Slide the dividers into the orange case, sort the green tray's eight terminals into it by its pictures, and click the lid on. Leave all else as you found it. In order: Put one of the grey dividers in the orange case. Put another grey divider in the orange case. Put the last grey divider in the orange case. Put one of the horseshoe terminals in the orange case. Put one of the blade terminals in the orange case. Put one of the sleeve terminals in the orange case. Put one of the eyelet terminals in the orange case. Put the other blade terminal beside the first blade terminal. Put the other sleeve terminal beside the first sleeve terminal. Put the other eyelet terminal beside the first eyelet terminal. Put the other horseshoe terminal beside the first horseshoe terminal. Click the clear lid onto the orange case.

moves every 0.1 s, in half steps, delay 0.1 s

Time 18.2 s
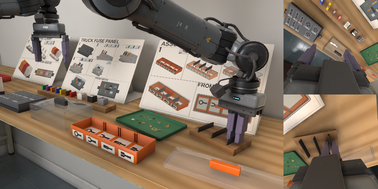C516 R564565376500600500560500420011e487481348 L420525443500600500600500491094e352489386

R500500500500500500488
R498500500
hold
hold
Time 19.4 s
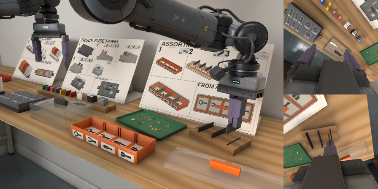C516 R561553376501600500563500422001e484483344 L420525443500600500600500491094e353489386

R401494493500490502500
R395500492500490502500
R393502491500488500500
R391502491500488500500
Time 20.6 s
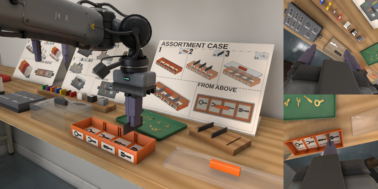C516 R495554371500600500579500439001e448488304 L420525443500600500600500491094e353489386

R492516500
hold
hold
hold
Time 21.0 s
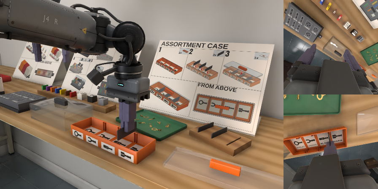C516 R493557370500600500581500441001e443488306 L420525443500600500600500491094e352489386

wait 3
Re496498493
Re496496483
Re497496479
hold
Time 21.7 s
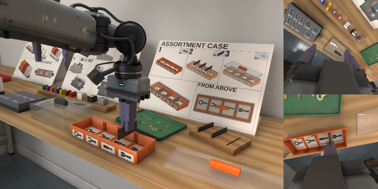C516 R493557371500600500581500441001e443487304 L420525443500600500600500491094e353489386

Re495496485
hold
R499506498e492498490
R497514503502500499500e486498497
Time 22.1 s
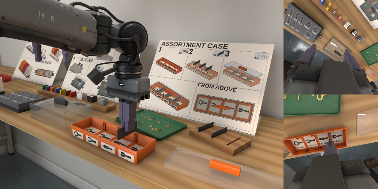C516 R493557370500600499581500441001e443487301 L420525443500600500600500491094e352489386

R498522501 L500500500
R500530502
R500532500
R500530500
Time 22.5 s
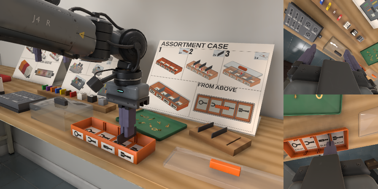C516 R493561371500600500580500441001e440486302 L420525443500600500600500491094e353489386

R500522500
hold
R500502500
hold
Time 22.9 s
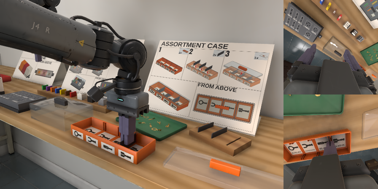C516 R493566371500600500580500441001e438487305 L420525443500600500600500491094e352489386

R500502500500500500511
hold
hold
hold
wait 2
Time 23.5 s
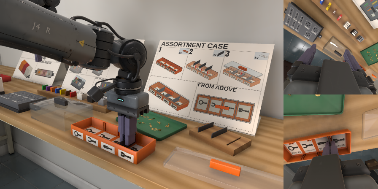C516 R493566371500600500580500441012e438487305 L420525443500600500600500491094e353489386

hold
R500490500
R500476500
R508460502500502500503
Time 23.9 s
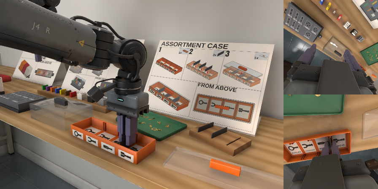C516 R493565371500600500580500441012e438487304 L420525443500600500600500491094e353489386

R517446506500506500505
R541454516500510500500
R569474529500512500508
R588490537500512500500
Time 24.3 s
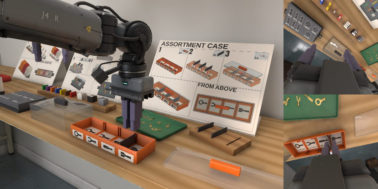C516 R497555372501600500578500437017e444487302 L420525443500600500600500491094e353489386

R596498539500512500503
R598502537500512500500
R600502540500512500503
R600500540500512500500
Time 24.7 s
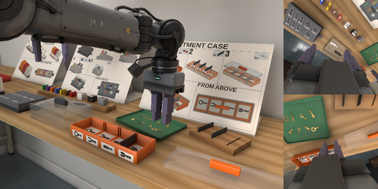C516 R518555381500600500572500430023e455490318 L420525443500600500600500491094e352489386

R600500540500512500500
R596504537500512498500
R590508536500510498504
R569514529500508500500
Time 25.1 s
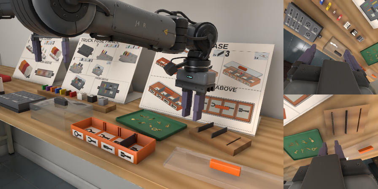C516 R539555389500600500565500424026e470488335 L420525443500600500600500491094e352489386

R541518518500508498500
R517516506500506498500
hold
hold
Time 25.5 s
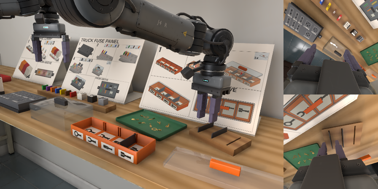C516 R550559394500600500561500420030e479485343 L420525443500600500600500491094e352489386

hold
R498504501500500500486
R500514502
R501524502500500500482
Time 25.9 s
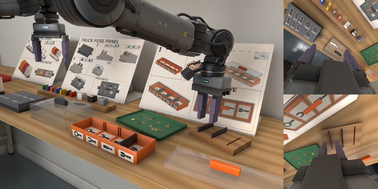C516 R550559394500600500560500420030e479485343 L420525443500600500600500491094e352489386

R501528502
R500528500
R500518500
hold
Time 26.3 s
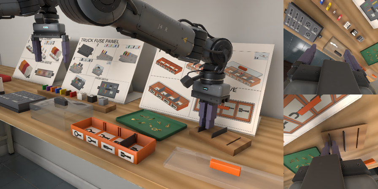C516 R550565394500600500560500420012e479484345 L420525443500600500600500491094e353489386

hold
R498498500500500500488
R498500500
hold
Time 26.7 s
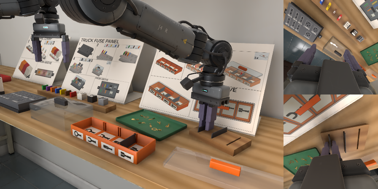C516 R550565394500600500560500420012e479484346 L420525443500600500600500491094e353489386

hold
hold
hold
hold
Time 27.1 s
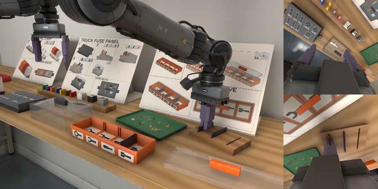C516 R550565394500600500560500420001e479484346 L420525443500600500600500491094e353489386

hold
R500484500
R500468500
R494448499500496500500
R481438495500494500500
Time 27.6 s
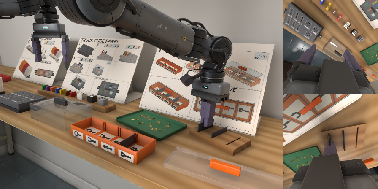C516 R550562394500600500560500420001e479484344 L420525443500600500600500491094e353489386

R451452489500492500500
R424476484500490502500
R404494480500490502500
R398500478500488500500
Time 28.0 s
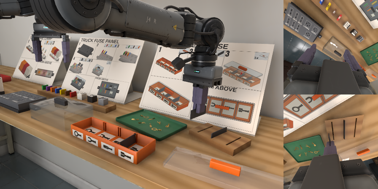C516 R540552392500600500565500424001e472488335 L420525443500600500600500491094e353489386

R394502477500488500500
R394502477500490502500
R394502477500490502500
R394502477500490500500
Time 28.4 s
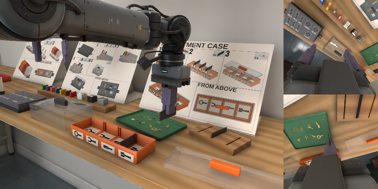C516 R517551387500600500571500430001e459491320 L420525443500600500600500491094e353489386

R394502477500490500500
R398502478500488502500
R404506480500490502500
R414514482500490500500
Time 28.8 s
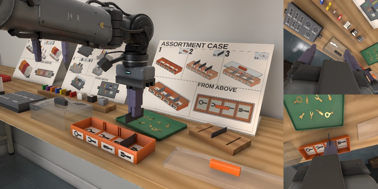C516 R494552382500600500577500436001e452489305 L420525443500600500600500491094e353489386

R443522489500492500500
R472524496500494502500
R492516500
R498506500
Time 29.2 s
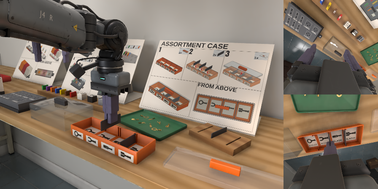C516 R481556380500600500580500441001e449487298 L420525443500600500600500491094e353489386

hold
hold
R500510500
R500520498
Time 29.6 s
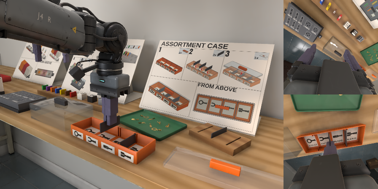C516 R481557379500600500581500441001e448487299 L420525443500600500600500491094e353489386

R500526500
R500530500
R502532500
R500528500
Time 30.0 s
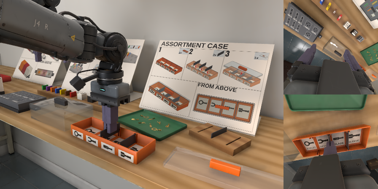C516 R481563379500600500581500441001e444487301 L420525443500600500600500491094e352489386

R500516500
hold
hold
R500500500
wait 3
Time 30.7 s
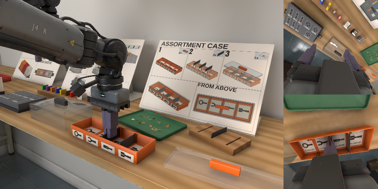C516 R481566379500600500581500441001e443487303 L420525443500600500600500491094e353489386

R500500500500500500511
hold
hold
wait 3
R500494500
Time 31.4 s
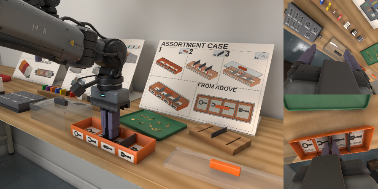C516 R481566379500600500581500441012e443487302 L420525443500600500600500491094e353489386

R500482500
R506466499500502500500
R518450500500504500503
R538450503500508500504
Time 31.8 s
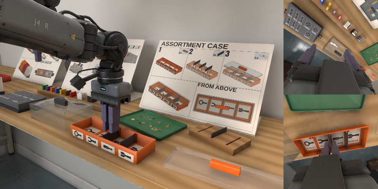C516 R482560379500600500580500440012e445487301 L420525443500600500600500491094e353489386

R568468506500510500500
R593488507500510500507
R603498508500510500500
R607500507498510500500
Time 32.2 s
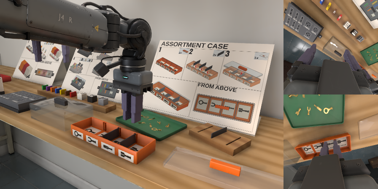C516 R498554380500600500576500435019e449489305 L420525443500600500600500491094e353489386

R609500507498510500500
R611500508500512498505
R609500509500512498500
R607502509500510500500
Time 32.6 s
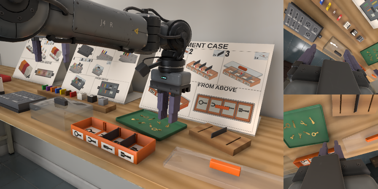C516 R522555382500600500570500428024e456491319 L420525443500600500600500491094e352489386

R609500507500510500500
R607502507500510498504
R603506508500510498500
R587510506500508498500
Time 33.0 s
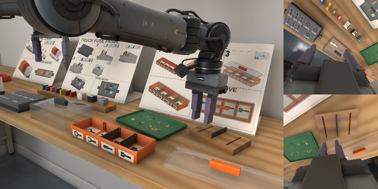C516 R546555384500600500564500423028e470489332 L420525443500600500600500491094e352489386

R557516503500506498500
R527518500500506500500
R508512500
hold
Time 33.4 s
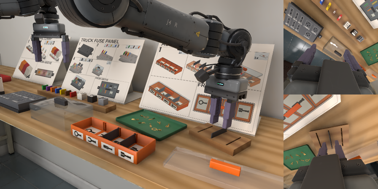C516 R556558385499600500560501420028e481485340 L420525443500600500600500491094e352489386

hold
hold
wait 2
R498500501
hold
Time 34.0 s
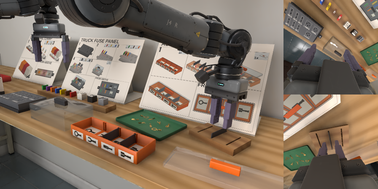C516 R557559385500600500560500420028e481485340 L420525443500600500600500491094e353489386

hold
hold
R501514502498500500488
R503526503498500500484
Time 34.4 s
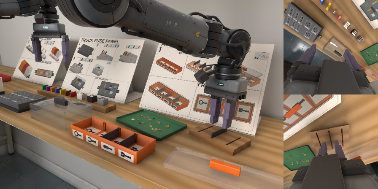C516 R556559385500600500560500420028e481485340 L420525443500600500600500491094e353489386

R503530503
R503526503
R502516500
hold
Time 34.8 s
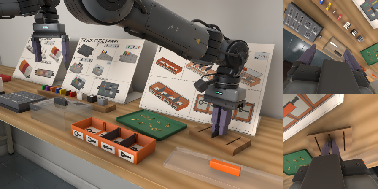C516 R557565386500600499560500420012e483484342 L420525443500600500600500491094e353489386

hold
R500500500500500500488
hold
hold
hold
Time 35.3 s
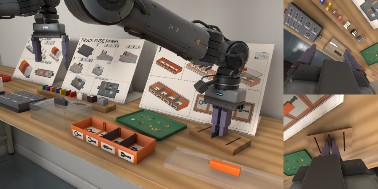C516 R557565385500600500560500420007e483484342 L420525443500600500600500491094e352489386

hold
hold
R500486500
R498470500
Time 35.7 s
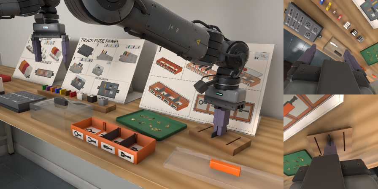C516 R557565385500600500560500420001e483484342 L420525443500600500600500491094e353489386

R494452501500498500500
R484440500500494500500
R458450503500492500500
R434472503500492500500
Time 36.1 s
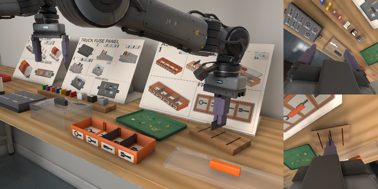C516 R555555385500600500562499421001e480486339 L420525443500600500600500491094e353489386

R411490504500492502500
R401498503500492502500
R397502502500492500500
R399502503500492500500
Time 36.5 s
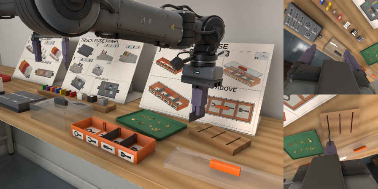C516 R538551386500600500567500425001e469489330 L420525443500600500600500491094e353489386

R399502503500492502500
R399500503500492502500
R399500503500492500500
R399502503502492500500
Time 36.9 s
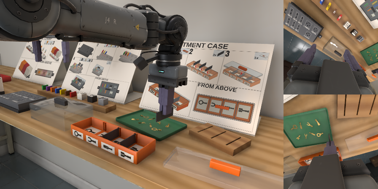C516 R515551387500600500571499430001e458490318 L420525443500600500600500491094e353489386

R399502503501492502500
R398500505500492502500
R401500503500490500500
R403502504500490500500
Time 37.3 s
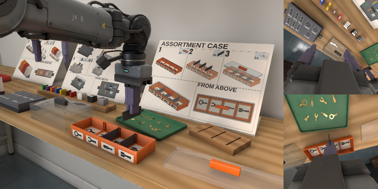C516 R493552387500600500575500434001e454489308 L420525443500600500600500491094e353489386

R407508503500492502500
R419516504500494502500
R448522502500494500500
R475522500
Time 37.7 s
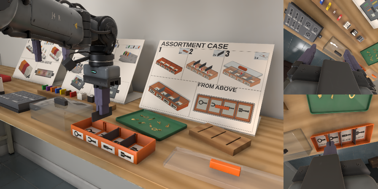C516 R472553388500600500579500439001e456488302 L420525443500600500600500491094e353489386

R492514500
R498506501501498502500
hold
hold
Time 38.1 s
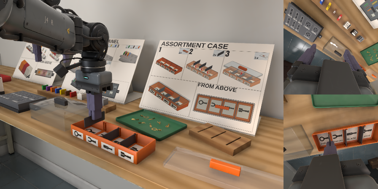C516 R469557388500600500581500441001e454488302 L420525443500600500600500491094e353489386

R500508498
R500518498
R500528500
R500532500
